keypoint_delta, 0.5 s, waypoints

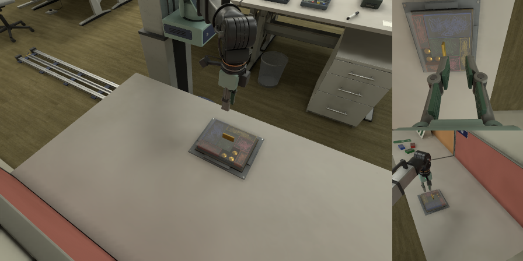R 93 476 495, -1 100 0, 51 1 86, 24. Camera 648, -2 78 63, 100 2 0

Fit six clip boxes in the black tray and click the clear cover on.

R498486510498500498502499506
